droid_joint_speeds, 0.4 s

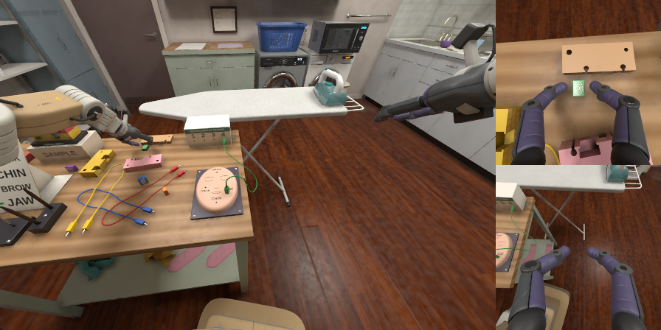R joints 145 46 -104 119 -70 2 -117, 478 -238 291, 69 18 -70, 25 -97 0, 26, tips 0 -22 146, 0 21 146. L joints 104 42 -129 48 -38 11 -148, 629 541 31, 55 13 -82, 23 -97 0, 35, tips 0 26 146, 0 -26 147. Torso joints 407. Base. Camera 113 13 461, 72 10 -69, 14 -99 0

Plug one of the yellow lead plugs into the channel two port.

[0.00, 0.00, 0.00, 0.00, 0.00, 0.00, 0.00, 0.79, 0.000, 0.000, 0.000, 0.000, 0.000, 0.000, -0.09, 0.00, 0.01, -0.02, 0.08, -0.02, 0.01, 0.72, 0.000, 0.000, 0.000, 0.000, 0.000, 0.000, 0.000, 0.000, 0.000, 0.000]
